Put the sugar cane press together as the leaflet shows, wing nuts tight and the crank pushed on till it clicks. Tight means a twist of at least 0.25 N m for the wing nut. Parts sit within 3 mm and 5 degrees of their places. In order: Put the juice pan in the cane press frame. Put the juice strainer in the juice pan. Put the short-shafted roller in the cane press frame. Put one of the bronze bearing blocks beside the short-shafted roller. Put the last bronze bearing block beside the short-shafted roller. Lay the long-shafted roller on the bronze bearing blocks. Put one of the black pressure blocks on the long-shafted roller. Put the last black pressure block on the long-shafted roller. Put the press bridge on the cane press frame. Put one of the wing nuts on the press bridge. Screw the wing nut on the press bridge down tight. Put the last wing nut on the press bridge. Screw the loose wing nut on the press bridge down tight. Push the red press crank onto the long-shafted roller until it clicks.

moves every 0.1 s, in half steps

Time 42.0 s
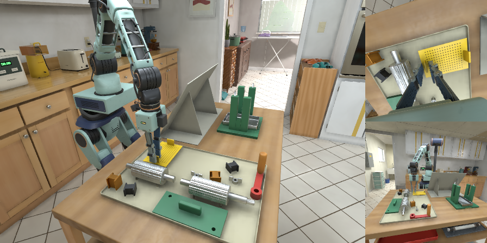C527 R473614405500600500542500591015e439487463

hold
hold
hold
hold
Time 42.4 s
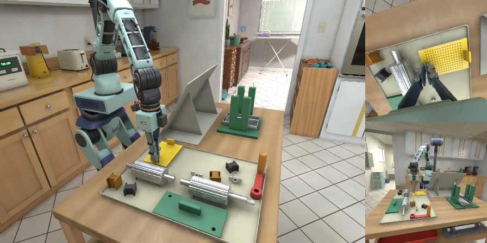C527 R473614405500600500542500591004e439487463

hold
R500486500
R500472500
R500456500
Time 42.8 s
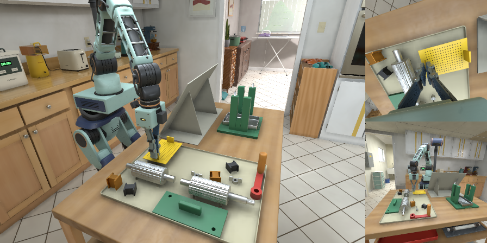C527 R473611405500600500542500591004e438486464

R505442496500502500500
R523424484500506500500
R545412472500512500500
R567412468501520502500
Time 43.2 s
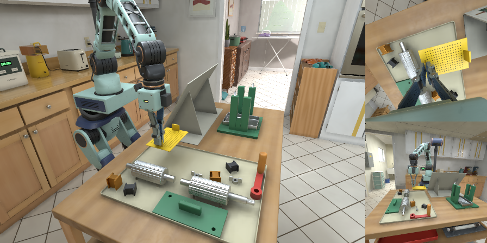C527 R479592401500600500548500588004e437483467

R584418469501528502500
R598426480500536500500
R606432494499544498500
R607440516497546499500
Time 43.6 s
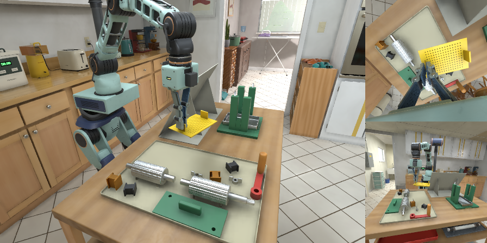C527 R498578397500600500568500573004e447489466

R610444534500546500500
R602452552500546500500
R597458565499546498500
R589462582499546498500
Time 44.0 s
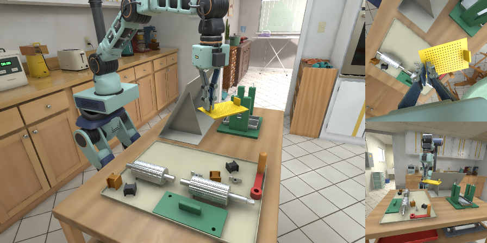C527 R523566410500600500591500542004e458496470

R582466591500546500500
R574472597500544500500
R567476602499544498500
R562478611499546498500
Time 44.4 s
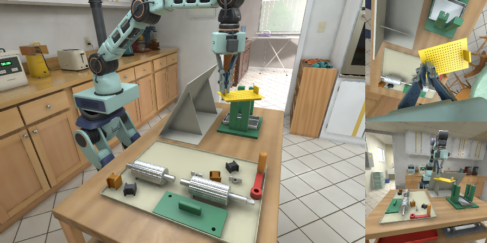C527 R537560429500600500599500513004e465497480

R555482614502546499500
R551488615502544499500
R547490617502544499500
R542494619500542500500
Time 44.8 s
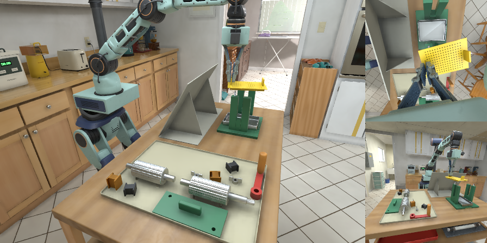C527 R549557458500600500597500475004e470496493

R537498619499536498500
R530508613501526497500
R523514601502516499500
R519522575502508499500
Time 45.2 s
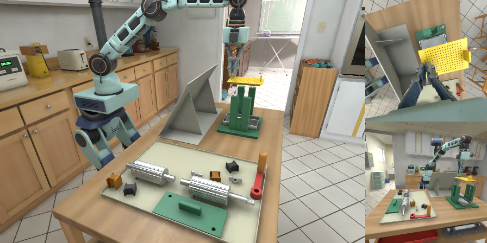C527 R556559481500600500591500459004e471494505

R510526544500504500500
R503520518
R500510504
R500504500
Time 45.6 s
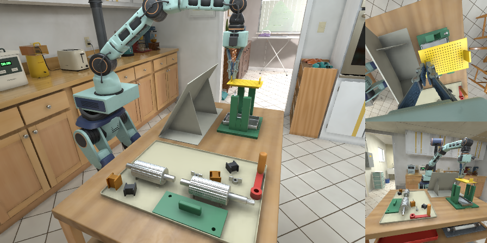C527 R556563485500600500590500457004e472494509

hold
hold
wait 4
R498510501
R498524501
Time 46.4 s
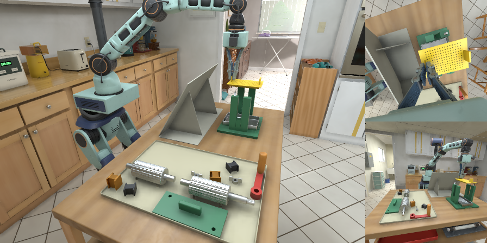C527 R556564485500600500591500457004e472494509

R501546502
R501568502
R498584501
R498592501
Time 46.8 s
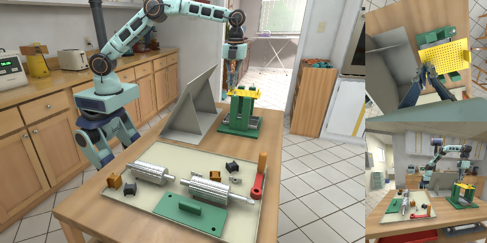C527 R556578485500600500590500457004e473496509

R500596500
R500594500
R500590500
R500582500
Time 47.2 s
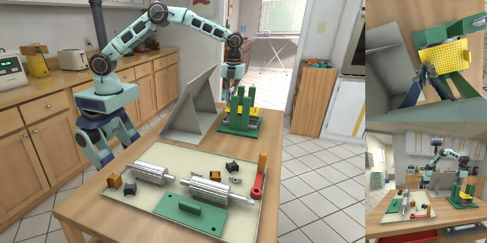C527 R556596485500600500590500457004e477501510

R500562500
R500542500
R500524500
R498518501
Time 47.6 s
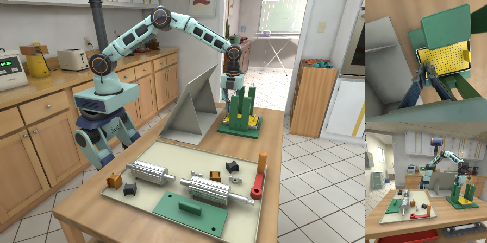C527 R556609485500600500590500457004e479505509

R500510500
hold
hold
R500502500500500500510
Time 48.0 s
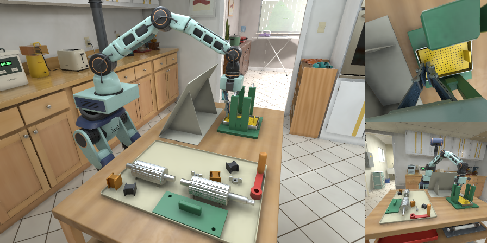C527 R556610485500600500590500457004e479505509

R500502500500500500509
hold
hold
hold
hold
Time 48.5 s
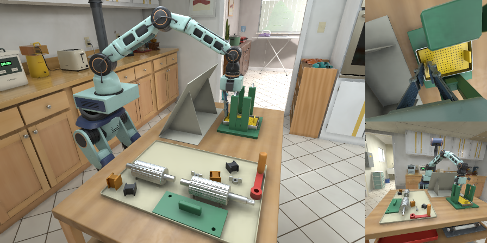C527 R556611485500600500590500457015e479505509

R500486500
R500468500
R500442500
R500420500
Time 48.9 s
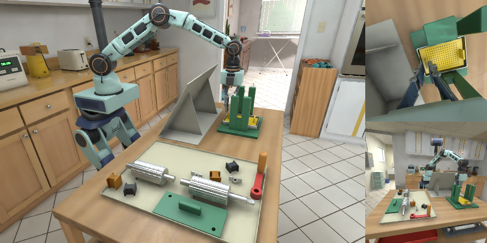C527 R556601485501600500590499457015e478502510

R500396500
R500382500
R499376492
R498388475501498502540
